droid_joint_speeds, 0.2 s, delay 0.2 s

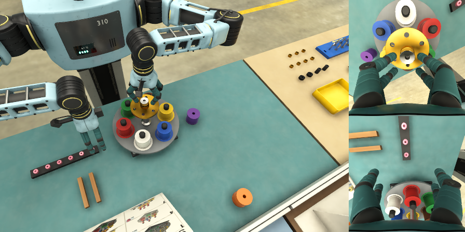R joints 93 45 -94 128 -89 87 86, 352 -113 131, 0 0 -100, -100 7 0, 112, tips 19 -64 131, 19 64 131, -19 64 131, -19 -63 132. L joints 94 41 -81 130 -80 97 -33, 325 92 198, 0 0 -100, -54 -84 0, 40, tips 18 28 131, 19 -28 131, -19 -28 131, -19 28 131. Torso joints 728. Base. Camera 751 -51 783, -45 29 -84, 44 89 7

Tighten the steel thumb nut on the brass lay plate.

[0.00, 0.00, 0.00, 0.00, 0.00, 0.00, 0.00, 0.00, 0.000, 0.000, 0.000, 0.000, 0.000, 0.000, 0.000, 0.000, 0.000, 0.000, 0.000, 0.000, 0.09, -0.15, -0.09, -0.12, 0.01, -0.07, 2.06, 0.63, 0.000, 0.000, 0.000, 0.000, 0.000, 0.000, 0.000, 0.000, 0.000, 0.000, 0.000, 0.000, 0.000, 0.000, 0.000, 0.00]
